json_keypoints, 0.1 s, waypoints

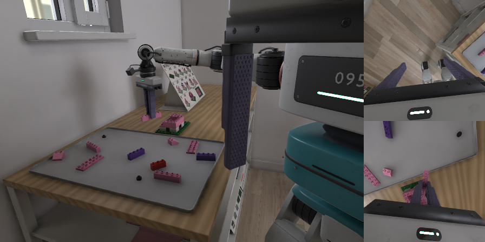R 262 -679 87, 0 -1 -100, 20 -98 1, 14. L 428 104 264, 0 0 -100, 0 -100 0, 128. Base. Camera 582 201 386, -44 -83 -34, -88 48 -3
{"right": {"points": [262.3, -678.6, 206.8, 259.0, -662.3, 86.7, 265.8, -696.1, 86.9]}, "left": {"points": [427.8, 103.9, 383.9, 427.9, 29.8, 264.0, 427.9, 177.8, 263.9]}, "base": [0.0, 0.0, 0.000]}

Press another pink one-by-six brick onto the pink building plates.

{"right": {"points": [240.2, -684.6, 207.3, 236.1, -675.9, 87.2, 242.8, -695.3, 87.3]}, "left": {"points": [427.9, 104.9, 383.8, 428.0, 30.9, 263.9, 427.9, 178.9, 263.8]}}
